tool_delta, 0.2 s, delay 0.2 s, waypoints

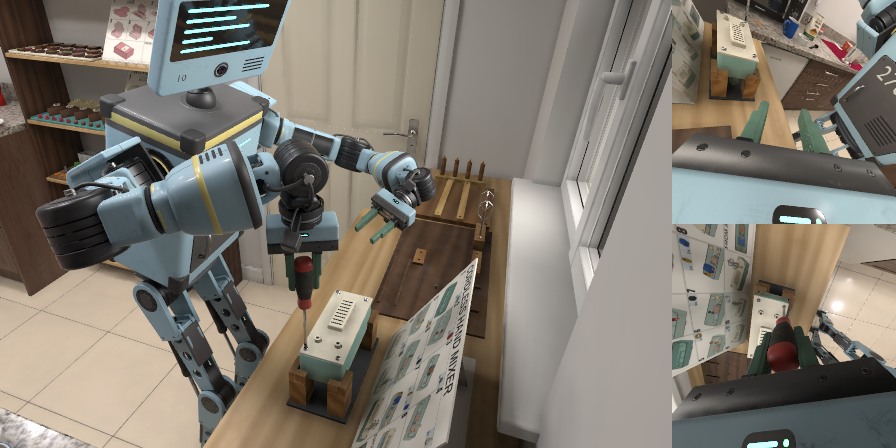R -46 467 612, 1 100 1, -99 1 -12, 29. L 87 578 960, -71 35 -61, -70 -24 67, 42. Base. Camera 760, 1 50 87, 100 -2 0

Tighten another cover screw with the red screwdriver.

R502500496501500562472 L499500500 B500500500
